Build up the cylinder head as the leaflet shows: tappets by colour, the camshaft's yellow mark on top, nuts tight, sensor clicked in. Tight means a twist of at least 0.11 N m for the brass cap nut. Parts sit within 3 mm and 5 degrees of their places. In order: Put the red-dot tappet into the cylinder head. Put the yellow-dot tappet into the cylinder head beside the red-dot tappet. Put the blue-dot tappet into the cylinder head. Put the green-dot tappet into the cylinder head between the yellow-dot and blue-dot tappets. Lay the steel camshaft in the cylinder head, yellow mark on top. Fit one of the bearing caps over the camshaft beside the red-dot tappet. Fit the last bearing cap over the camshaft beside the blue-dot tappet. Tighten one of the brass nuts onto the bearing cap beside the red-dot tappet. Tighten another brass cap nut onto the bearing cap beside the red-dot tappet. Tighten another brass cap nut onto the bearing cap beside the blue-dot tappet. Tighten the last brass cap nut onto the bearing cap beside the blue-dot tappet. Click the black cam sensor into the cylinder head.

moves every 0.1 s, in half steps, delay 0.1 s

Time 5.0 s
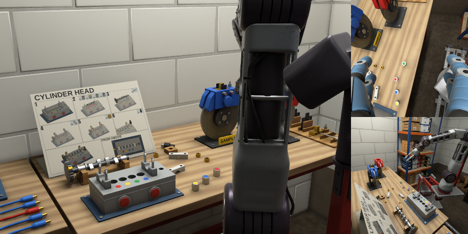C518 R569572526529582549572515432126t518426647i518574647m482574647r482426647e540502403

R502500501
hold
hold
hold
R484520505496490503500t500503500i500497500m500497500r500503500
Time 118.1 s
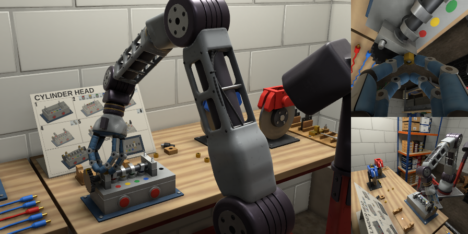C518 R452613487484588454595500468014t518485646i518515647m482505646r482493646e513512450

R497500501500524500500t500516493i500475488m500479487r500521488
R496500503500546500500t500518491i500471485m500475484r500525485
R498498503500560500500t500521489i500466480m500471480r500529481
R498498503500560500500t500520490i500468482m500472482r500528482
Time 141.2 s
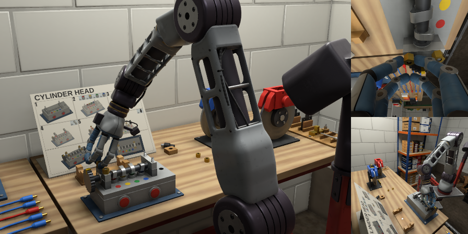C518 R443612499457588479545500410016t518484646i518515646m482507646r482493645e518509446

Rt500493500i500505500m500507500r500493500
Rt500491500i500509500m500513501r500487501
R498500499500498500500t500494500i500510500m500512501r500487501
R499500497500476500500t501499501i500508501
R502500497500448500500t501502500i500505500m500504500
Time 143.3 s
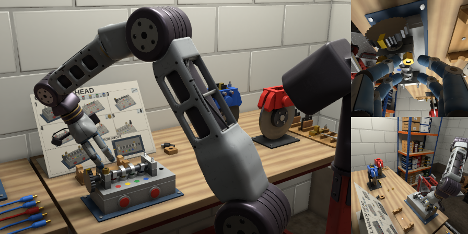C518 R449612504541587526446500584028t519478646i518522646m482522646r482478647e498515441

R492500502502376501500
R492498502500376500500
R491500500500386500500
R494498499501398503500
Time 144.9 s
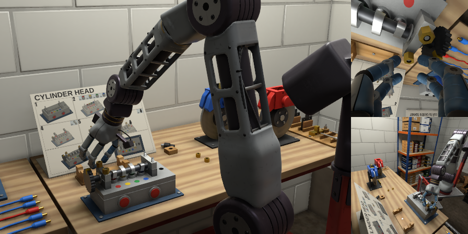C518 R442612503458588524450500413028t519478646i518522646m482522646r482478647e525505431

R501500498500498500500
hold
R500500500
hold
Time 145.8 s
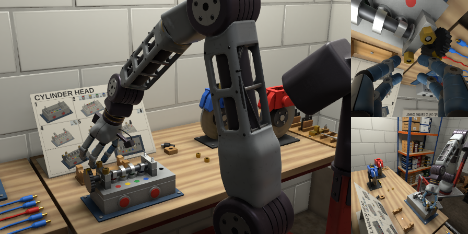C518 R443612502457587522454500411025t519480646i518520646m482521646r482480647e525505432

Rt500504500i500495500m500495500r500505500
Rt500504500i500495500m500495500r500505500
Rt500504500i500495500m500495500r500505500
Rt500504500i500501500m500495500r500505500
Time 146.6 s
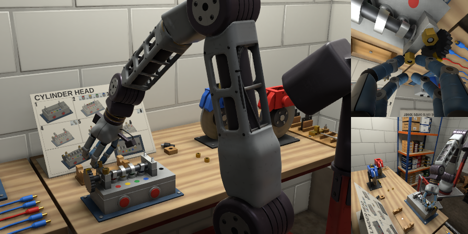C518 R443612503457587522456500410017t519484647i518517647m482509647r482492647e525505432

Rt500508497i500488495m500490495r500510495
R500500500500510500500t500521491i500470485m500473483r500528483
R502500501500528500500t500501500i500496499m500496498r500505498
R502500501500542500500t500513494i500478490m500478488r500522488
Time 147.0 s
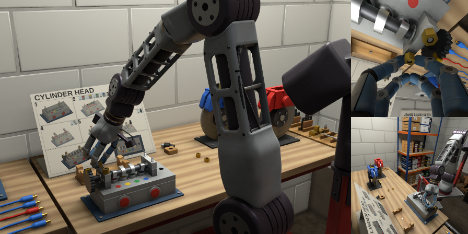C518 R443612503458588524452500413012t519487646i518514646m482505645r482495646e525504431

R501500503499548502500t500526485i500463477m500463474r500537473
R501500503499548502500t500532479i500456468m500456464r500544463
R501500503497550501500
R502500501498550499500i500457469
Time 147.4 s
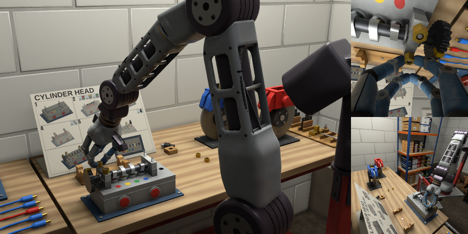C518 R444613504467587536426500433010t519487645i518513645m482504645r482495646e523504430

R502498501500550500500t500531481
R502498501500554500500
R503500502497566501500
R503500502497578501500
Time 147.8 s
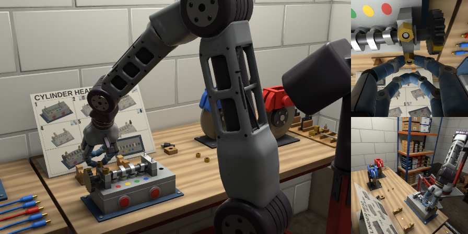C518 R445612505483587546407501464010t519487645i518513645m482504645r482495646e519505430

R504500500500590500500
R506500501500608500500
R507500499498622499500
R506500497498628499500
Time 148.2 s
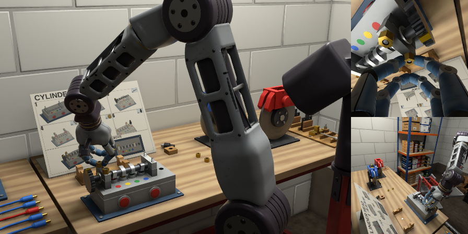C518 R447612505514587547404500529010t519487645i518513645m482504645r482495646e507510435

R505500496498628499500
R506500494500628500500
R504502493500630500500
R502502492499630502500
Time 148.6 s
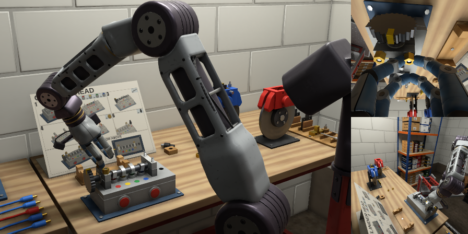C518 R450612503545587520461499592010t519487645i518513645m482504645r482495646e493518446

R499502493497628501500
R499500493497628501500
R497500494498630499500
R496500495499630502500
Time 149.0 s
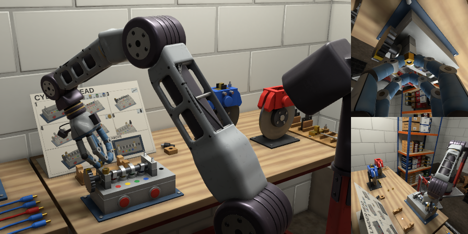C518 R450612499543588478546499589010t519487645i518513645m482504645r482495646e492524458

R495500497499630502500
R495500497499630502500
R493500501497630501500
R492500502497630501500
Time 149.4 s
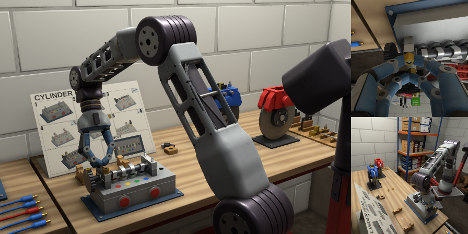C518 R448613497510588454598500520010t518487645i518513645m482504645r482495646e502521461

R492500502499628502500
R493500505499628502500
R494500506499622502500t500520490i500472485m500471482r500530481
R496498507499604502500t500504499i500494499m500494498r500506498
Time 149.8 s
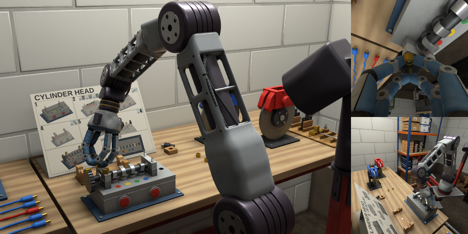C518 R444613498470588462579500438010t518487645i518513645m482504645r482495646e514512452

R499500506500576500500t500499500i500500501m500500501r500500501
R500500504500542500500i500501500m500500499r500500499
Rt500500499m500500499r500500499
Ri500501500m500500499r500500499
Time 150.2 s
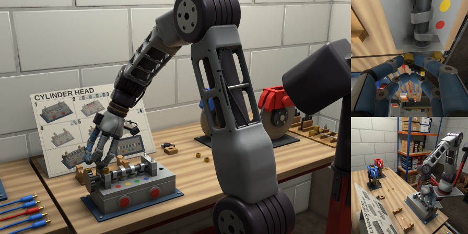C518 R443613499457588479544500410014t518484646i518514646m482507646r482493647e519509446

Rt500497499i500504499m500503499r500497499
Rt500492500i500509500m500510500r500490500
R500500500500490500500t500490500i500511500m500514500r500486500
R501500498500464500500t500495501i500507501m500511501
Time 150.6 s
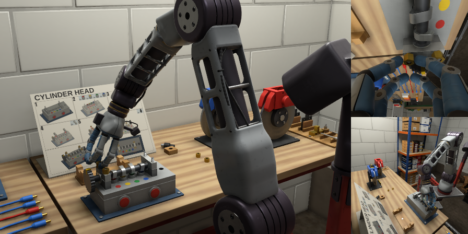C518 R443613499457588479544500410026t518478646i518520645m482513646r482487646e518509447

R502500497500434500500t500500501i500504501m500507501
R505500496500406500500t500503501i500500501
R507500495500388500500
R508502498500380500500
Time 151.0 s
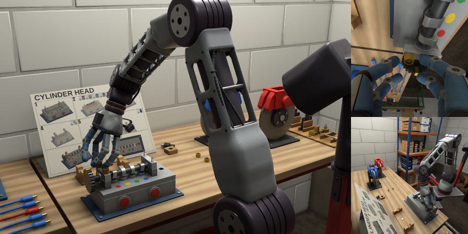C518 R445612498472588461582500443032t518477647i518525646m482522647r482478646e511515456

R508500498500380500500i500499500
R509500500500380500500i500498500
R508498502500380500500i500498500
R507500504500380500500i500498500
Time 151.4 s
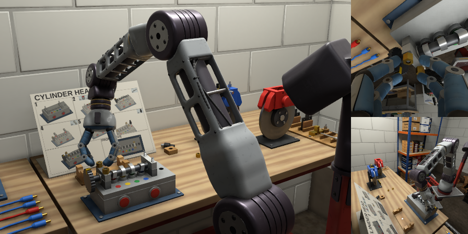C518 R448612498511588453597500523030t518478647i518523647m482522647r482478646e499523461

R506500506501380498500
R506500506501380498500
R503498506500380500500
R502498508500380500500
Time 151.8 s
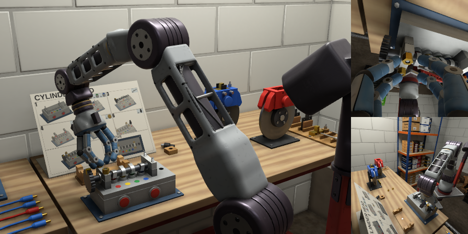C518 R450612500542588477549500587028t518478647i518522647m482522647r482478646e491524456

R500500509500380500500
R497500510500380500500
R496500507502382501500
R494500506502382501500
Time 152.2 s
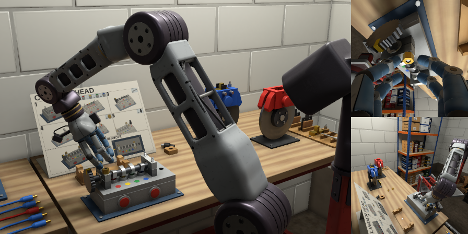C518 R450612503546587515468500595028t518478647i518522647m482522647r482478646e495517445

R493498505502380501500
R493498505500380500500
R494498503500388500500
R493500501502406501500
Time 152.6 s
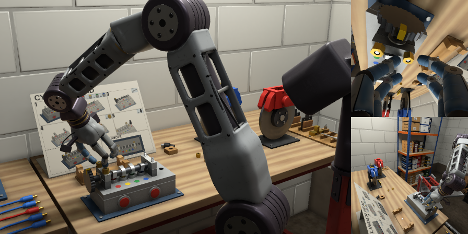C518 R448612505520587544408500540028t518478647i518522647m482522647r482478646e508509435

R494500499502430501500
R498500499500464500500
R500500500
R499500502499500502500
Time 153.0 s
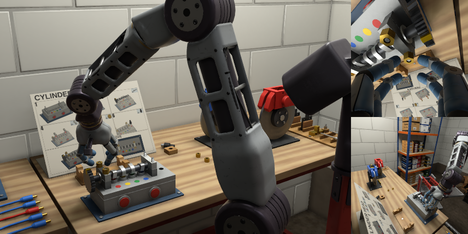C518 R446612505501587549400501500028t518478647i518522647m482522647r482478646e514507432

hold
R500500500
R501500498500500500500
R499500497500496500500
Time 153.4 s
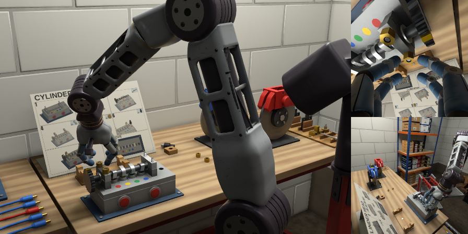C518 R446612505500587549400500500028t518478647i518522647m482522647r482478646e514507432

R499500497500492500500t500502500i500499500m500499500
R499502497500490500500t500505500i500496500m500495500r500504500
R501502498500490500500t500506500i500495500
Rt500506500i500495500m500495500r500504500
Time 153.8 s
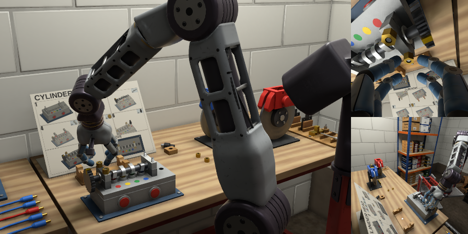C518 R446612505497587549400500495023t518481647i518520647m482519647r482480646e515506431

R500500500500496500500t500506500i500495500m500494500r500504500
Rt500506500i500495500m500495500r500504500
R499500502500500500500t500500499i500495500m500494500r500504500
Ri500500499m500494500r500504500
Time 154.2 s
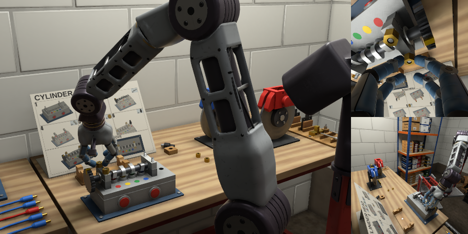C518 R446612505496587548400500492014t518486648i518515647m482513647r482485646e516506431

Ri500500499m500494500r500504500
R500500500m500494500r500504501
Rr500504500
Rr500505500
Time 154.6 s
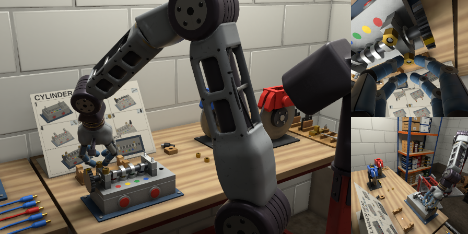C518 R446612505497587549400500493016t518484647i518516646m482506647r482489647e516506431

R500500500500502500500r500506500
R503500499500522500500t500503499i500495498m500494497r500505498
R504500500500550500500t500517493i500476489m500475486r500523487
R504502500498584499500t500528485i500461476m500461470r500537472
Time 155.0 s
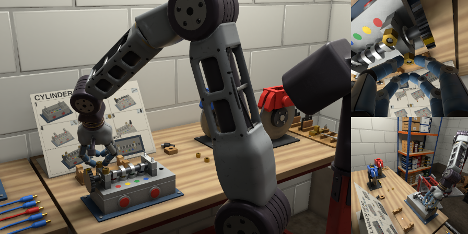C518 R446612505501587549400500502014t518485646i518515646m482505647r482493647e513507432

R507500499498606499500t500532480i500455468m500456462r500542464
R508502498498618499500r500542465
R507500495501622498500t501532480
R507500492501622498500
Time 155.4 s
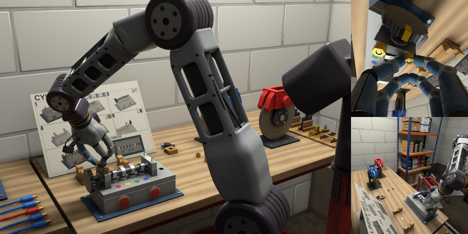C518 R449612504533588535427500569010t518487645i518513645m482503646r482494645e499514440

R507500492500622500500
R505502491500622500500
R502502492498622499500
R500502491498622499500
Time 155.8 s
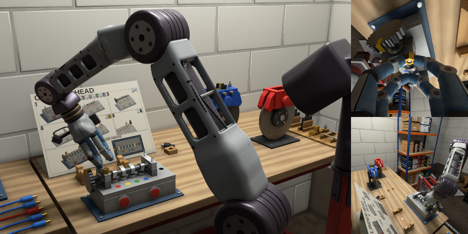C518 R450612501548587499504499600010t519488645i518513645m482503646r482494645e491522452

R500502491500622500500
R499500493500622500500
R497500494500624500500
R496502495499624502500
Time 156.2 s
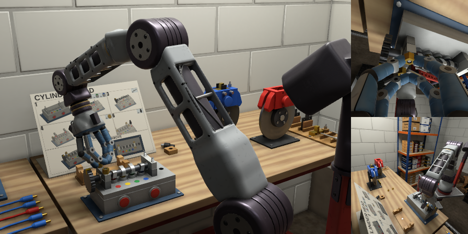C518 R449613498531588463577500563010t519487645i518513645m482503646r482494645e495524461

R496500495499622502500
R495500497500622500500
R494500499498622499500
R497500501500608500500
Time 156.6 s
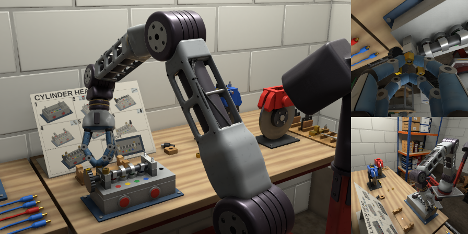C518 R446613497493588452599500484010t519487645i518513645m482503646r482494645e507518459

R499500502500588500500
R500500500500556500500
R501500498500526500500
Ri501457470
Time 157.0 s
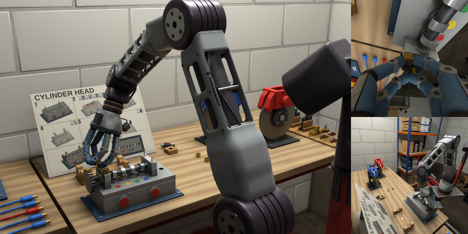C518 R444613498469587462578500437010t518486646i518512645m482503646r482494645e513513454

hold
hold
R501500498503512499500
R501500498503522499500
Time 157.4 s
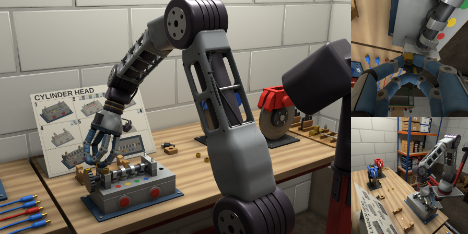C518 R444613498468587463576500435010t518486646i518513645m482503646r482494645e513513453

R501500498501528498500
R501500498500526500500
R501500498500518500500
hold
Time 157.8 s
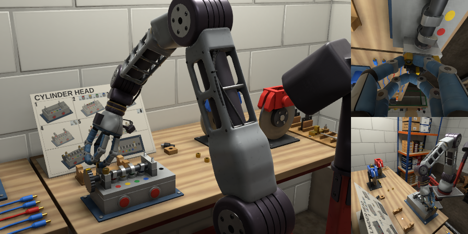C518 R444613498463587468565500424011t517486646i518512645m482503646r482494645e516512451

hold
Rt501526486i501466480m500465475r500534477
Rt500509496i500487495m500486493r500513494
Rt500499500i500500501m500499500r500501500
R501500498i500501500m500501500r500500499
Rr500500499
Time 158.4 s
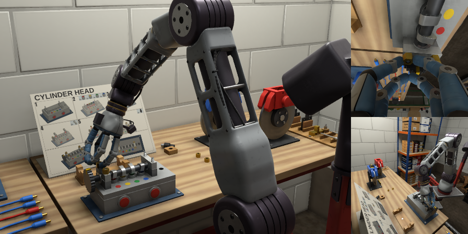C518 R444613498463587468564499423015t517483647i518514646m482505647r482492646e516511450

Rt500501499i500500499m500500499r500500499
Rt500498499i500502499m500502499r500498499
Rt501494499i500507500m500508500r500492500
Rt501491500i500510501m500513500r500488501
Rt501494500i500507501m500514500
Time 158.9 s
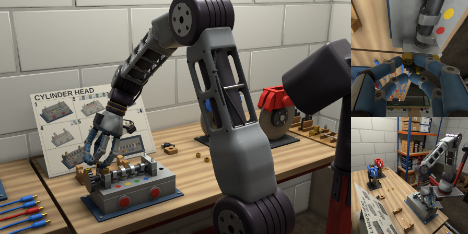C518 R444613498463587469564500423024t518479646i518518645m482510646r482487646e516511450

Rt501499501i500503501r500493501
Rt500502500i500502501r500497500
R500496500t500503500m500502501
R503474502i500502501
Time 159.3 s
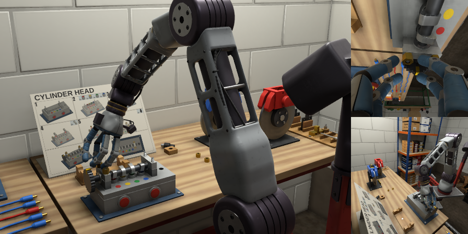C518 R444613498463587469564500423030t518476646i518522646m482521646r482479647e516511450

R511452509502494501500
R541444534502472501500i500499500
R573454559500446500500i500498500
R597474577500426500500
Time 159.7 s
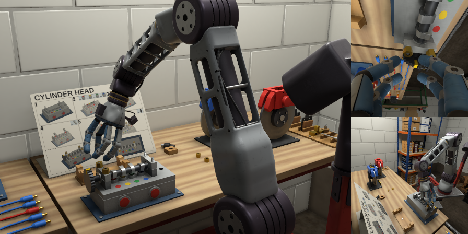C518 R450604502467588465573501431030t518478646i518524647m482522647r482478646e518512452

R602490580500414500500
R600500579501408498500
R597502577501406498500
R593502572501404498500
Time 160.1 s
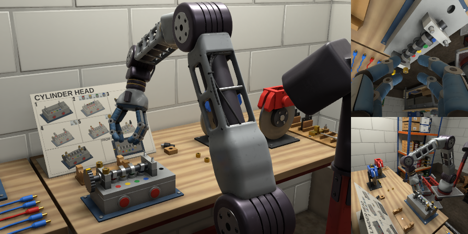C518 R471601518491588453599501483029t518478646i518522647m482522647r482478646e516519467

R589502570501404498500
R584502567501404498500
R584502567501404498500
R581502568501402498500
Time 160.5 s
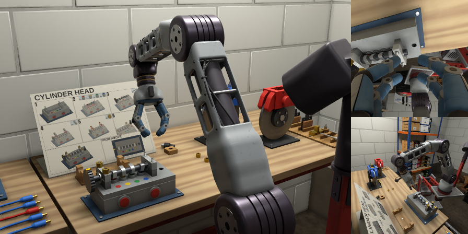C518 R489601532522588457589500546028t518478646i518522647m482522647r482478646e514525475

R581500568501402498500
R580502570501402498500
R580502570501404498500
R578502573503404499500
